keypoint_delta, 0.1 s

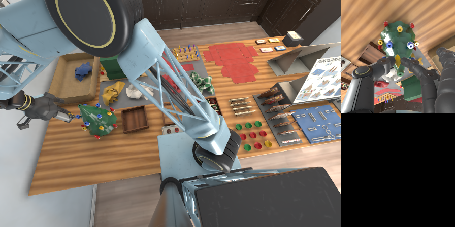R -516 570 267, 7 98 20, -83 -5 55, 9, tips 0 -18 175, 30 95 176, 0 15 178, -30 95 176. Base. Camera 1654, 0 90 43, 100 0 0

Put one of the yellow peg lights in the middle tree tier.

R481560486491500505507501495t500508497i500500500m500486494r500500500
